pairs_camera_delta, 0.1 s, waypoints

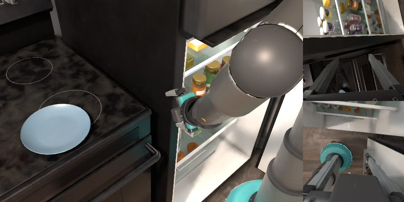R 452 -100 1184, 0 74 67, 75 -44 49, 80. L 65 22 875, -24 -1 97, 32 94 8, 80. Camera 1571, 0 -74 -67

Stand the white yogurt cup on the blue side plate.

L: position x=+30 y=+0 z=+0 rotation rx=+6.5 ry=-4.2 rz=-5.8
